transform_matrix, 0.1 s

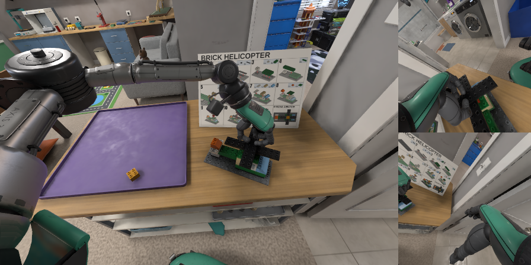R 390 -303 357, 0 0 -100, 100 -1 0, 96, tips 15 -12 123, 21 106 124, 4 106 125, -13 107 122, -28 104 102. L 488 10 114, 0 0 -100, 9 100 0, 4, tips 17 -32 106, 18 -59 107, 7 -44 74, -10 -40 66, -21 -39 59. Base. Camera 179 32 461, 63 30 -71, 36 -93 -8
right matrix: 0.011 1.000 -0.003 0.390 1.000 -0.011 0.004 -0.303 0.004 -0.003 -1.000 0.357; gripper: 0.096; thumb: 0.015 -0.012 0.123; index: 0.021 0.106 0.124; middle: 0.004 0.106 0.125; ring: -0.013 0.107 0.122; little: -0.028 0.104 0.102
left matrix: -0.996 0.093 -0.001 0.488 0.093 0.996 0.002 0.010 0.001 0.002 -1.000 0.114; gripper: 0.004; thumb: 0.017 -0.032 0.106; index: 0.018 -0.059 0.107; middle: 0.007 -0.044 0.074; ring: -0.010 -0.040 0.066; little: -0.021 -0.039 0.059
base: 0.000 0.000 0.000

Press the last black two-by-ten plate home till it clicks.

left matrix: -0.996 0.094 -0.001 0.488 0.094 0.996 0.003 0.010 0.002 0.002 -1.000 0.110; gripper: 0.002; thumb: 0.018 -0.035 0.106; index: 0.019 -0.057 0.107; middle: 0.006 -0.044 0.075; ring: -0.009 -0.040 0.066
